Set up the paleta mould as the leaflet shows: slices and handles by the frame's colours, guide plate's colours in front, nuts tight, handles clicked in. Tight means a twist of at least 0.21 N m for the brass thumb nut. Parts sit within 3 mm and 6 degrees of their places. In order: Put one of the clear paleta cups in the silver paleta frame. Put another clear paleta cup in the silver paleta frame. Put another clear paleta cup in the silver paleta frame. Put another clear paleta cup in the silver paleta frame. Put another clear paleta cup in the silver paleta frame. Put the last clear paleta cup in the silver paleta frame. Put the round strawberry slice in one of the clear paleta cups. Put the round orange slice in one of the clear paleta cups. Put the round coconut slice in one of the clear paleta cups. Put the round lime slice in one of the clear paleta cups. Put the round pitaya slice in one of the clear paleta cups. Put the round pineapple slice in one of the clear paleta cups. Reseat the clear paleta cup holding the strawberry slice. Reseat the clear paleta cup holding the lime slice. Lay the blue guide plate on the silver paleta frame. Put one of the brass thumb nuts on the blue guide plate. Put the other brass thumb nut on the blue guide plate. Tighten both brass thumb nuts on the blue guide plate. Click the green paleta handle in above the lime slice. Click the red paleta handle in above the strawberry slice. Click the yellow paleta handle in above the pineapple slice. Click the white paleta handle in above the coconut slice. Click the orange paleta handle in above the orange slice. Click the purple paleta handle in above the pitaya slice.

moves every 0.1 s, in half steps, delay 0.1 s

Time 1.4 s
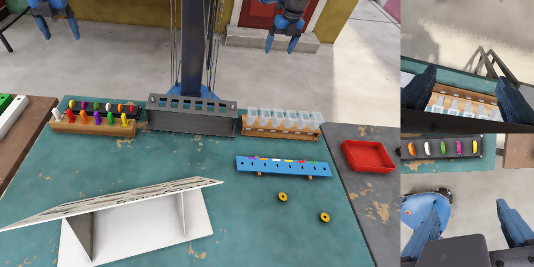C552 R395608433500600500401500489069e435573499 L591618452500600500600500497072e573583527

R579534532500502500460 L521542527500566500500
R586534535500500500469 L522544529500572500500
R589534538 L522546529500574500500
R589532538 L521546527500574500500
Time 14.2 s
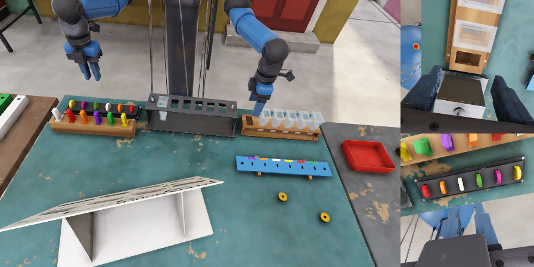C552 R417630410500600500400500506023e434586487 L567644397499600500495500400072e545586474

L544500494
L520500496
hold
hold
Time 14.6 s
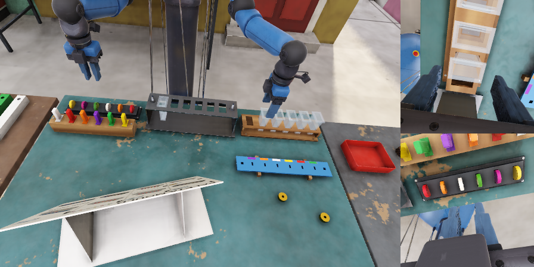C552 R417630410500600500400500506023e434586487 L578644396500600500495500400072e548585471

hold
hold
L500512502500498500500
L500524502
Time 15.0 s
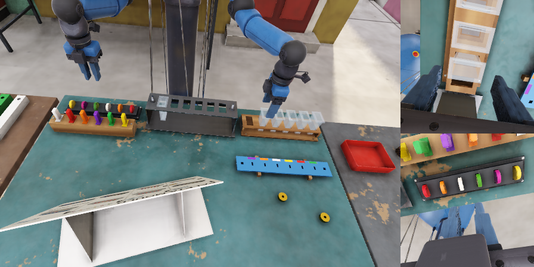C552 R417630410500600500400500506023e434586487 L577644396500600500495500400072e548585471

L500528502
L500526500
L500516500
hold
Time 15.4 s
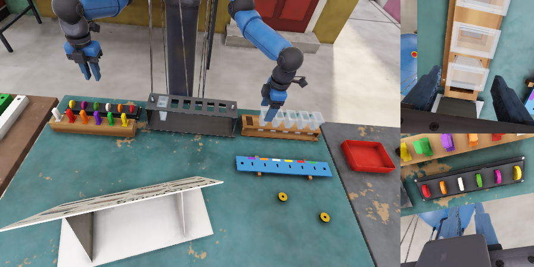C552 R417630410500600500400500506023e434586487 L578650397500600500496500400072e548585471

L500500500
L500500500500500500479
hold
hold
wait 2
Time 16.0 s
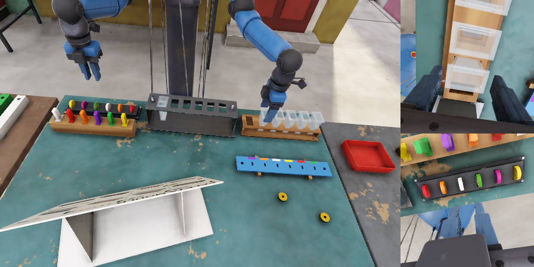C552 R417630410500600500400500506023e434586487 L578650397500600500496500400063e548585470

hold
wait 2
L500486500
L500468500
L498444502
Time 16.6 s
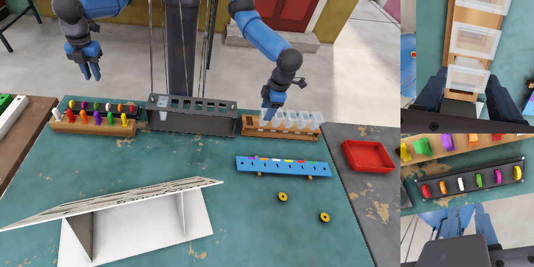C552 R417630410500600500400500506023e434586487 L578648396500600500496500400055e548585471

L496424501
L486418499
L472424493
L453442486
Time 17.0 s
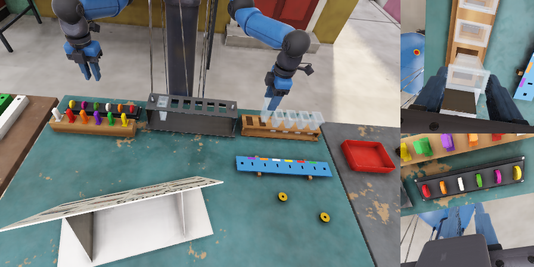C552 R417630410500600500400500506023e434586487 L576634396500600500496500400055e548585471

L434462482500502500500
L417480479
L408492476500502502500
L404498477
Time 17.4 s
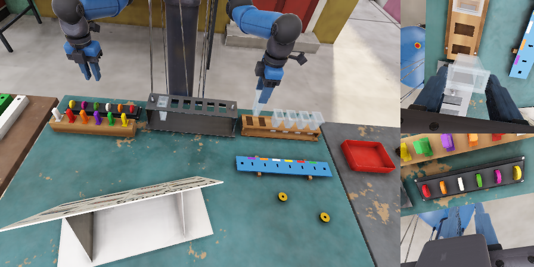C552 R417630410500600500400500506023e434586487 L562625393501600500495500400055e546585469

L403500479500502502500
L402500490
L403500504
L403500516
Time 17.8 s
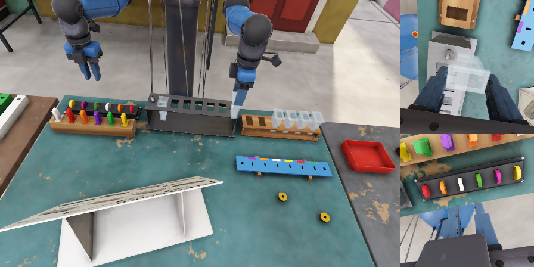C552 R417630410500600500400500506023e434586487 L541625388500600500494500400055e542584466

L405500526
L406500530
L406500530
L406500530
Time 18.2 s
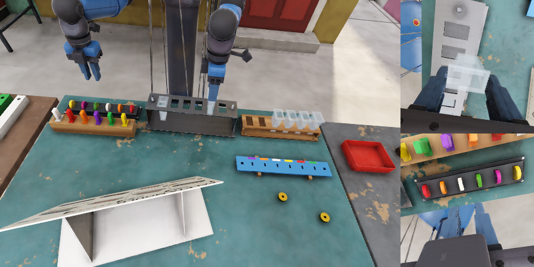C552 R417630410500600500400500506023e434586487 L519625393500600500494500400055e538585468

L408500529
L412500529
L418500528
L441500519
